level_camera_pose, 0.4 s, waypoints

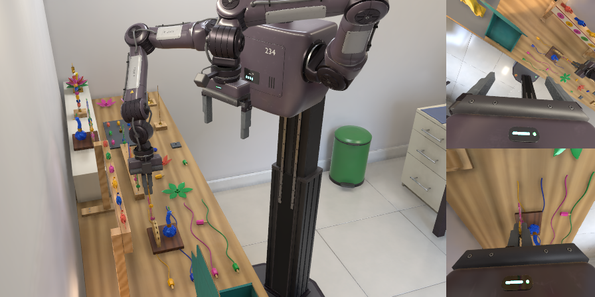R -257 943 1342, 7 97 -23, 95 0 30, 4. L 8 524 1021, 0 100 0, -73 0 68, 110. Base. Camera 1083, 0 50 87, 100 0 0
R436736586507597477595500530004 L502631505500600500427500568110 B500500500

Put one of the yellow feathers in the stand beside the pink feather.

R436738584507597477595500530000
